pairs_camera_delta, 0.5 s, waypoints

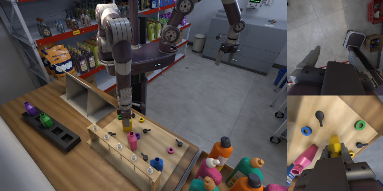R -94 150 887, -1 77 64, -11 -64 76, 36. L 516 -218 1006, -1 77 64, -92 24 -30, 94. Base. Camera 762, 1 -77 -64

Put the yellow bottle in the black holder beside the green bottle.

R: position x=-61 y=-35 z=-38 rotation rx=-0.1 ry=+5.9 rz=+5.0 grip=-36 | L: position x=+0 y=+0 z=+0 rotation rx=+0.0 ry=+0.0 rz=-0.1 | base forward=+0 left=+0 turn_left=+0.0
